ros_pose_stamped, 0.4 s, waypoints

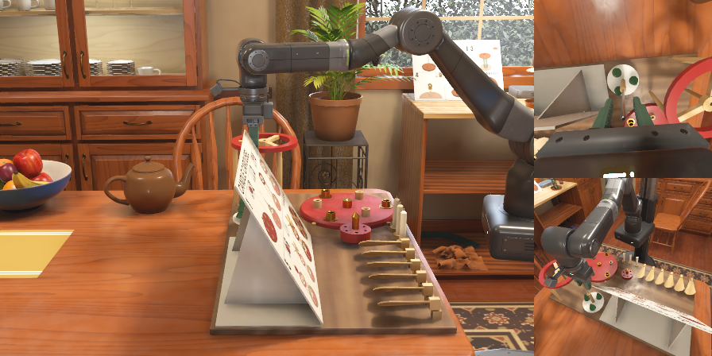R 737 187 979, 0 0 -100, 20 -98 0, 36. Base. Camera 375 1691 1382, 21 -93 -29, -98 -21 -1
pose: {position: {x: 0.7374, y: 0.1866, z: 0.9789}, orientation: {x: -0.995, y: -0.103, z: -0.001, w: 0.000}}
gripper: {position: 0.0358}
base: {forward: 0.0000, left: 0.0000, turn_left: 0.000}

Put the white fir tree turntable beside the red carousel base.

pose: {position: {x: 0.7372, y: 0.1860, z: 0.9791}, orientation: {x: -0.995, y: -0.103, z: -0.001, w: 0.000}}
gripper: {position: 0.0000}
base: {forward: 0.0000, left: 0.0000, turn_left: 0.001}
